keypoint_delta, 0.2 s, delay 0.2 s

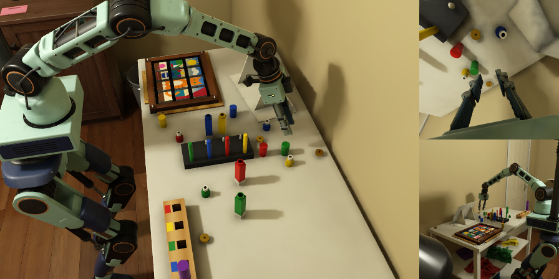R 207 839 840, 35 93 -10, 27 1 96, 37. Base. Camera 1730, -3 73 68, 100 4 0

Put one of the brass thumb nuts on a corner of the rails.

R582523462510494492517494489
